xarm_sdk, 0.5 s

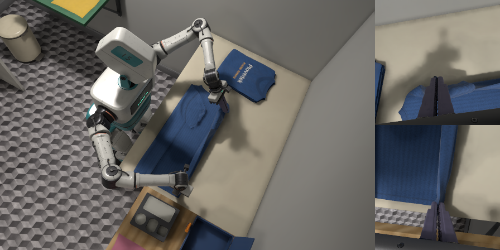R 539 -288 843, 0 0 -100, 100 1 0, 4. L 546 210 968, 50 0 -87, 0 -100 0, 3. Base. Camera 608 -597 2405, -12 39 -91, 87 49 9
right.set_servo_cartesian([539.1, -288.5, 843.5, -179.9, 0.1, 90.3])
right.set_gripper_position(29)
left.set_servo_cartesian([546.5, 209.9, 968.0, 179.9, -30.1, 0.0])
left.set_gripper_position(22)
base.move(0.0, 0.0, 0.0)

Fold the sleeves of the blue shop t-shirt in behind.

right.set_servo_cartesian([525.9, -288.9, 837.8, -179.9, 0.1, 90.3])
right.set_gripper_position(0)
left.set_servo_cartesian([512.8, 210.2, 939.8, 180.3, -28.0, -0.2])
left.set_gripper_position(0)
